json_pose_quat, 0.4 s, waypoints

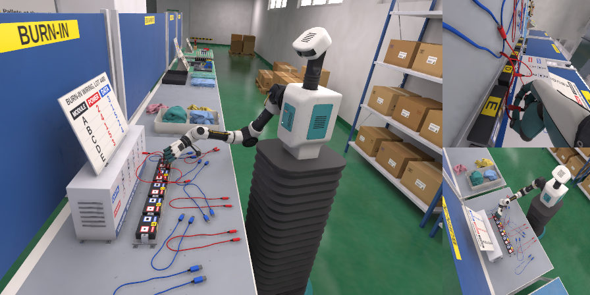R 578 -305 914, 85 -14 -52, 24 96 13, 1, tips 16 35 107, 21 55 110, 7 46 62, -10 44 55, -22 42 50. Base. Camera 712 934 1619, -31 -84 -44, -95 31 8
{"arm": {"position": [0.578, -0.305, 0.914], "rotation": [0.492, 0.139, 0.859, -0.003], "gripper": 0.001, "thumb": [0.016, 0.035, 0.107], "index": [0.021, 0.055, 0.110], "middle": [0.007, 0.046, 0.062], "ring": [-0.010, 0.044, 0.055], "little": [-0.022, 0.042, 0.050]}, "base": [0.000, 0.000, 0.000]}

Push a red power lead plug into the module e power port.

{"arm": {"position": [0.588, -0.297, 0.915], "gripper": 0.000, "thumb": [0.018, 0.045, 0.102], "index": [0.021, 0.045, 0.103]}}
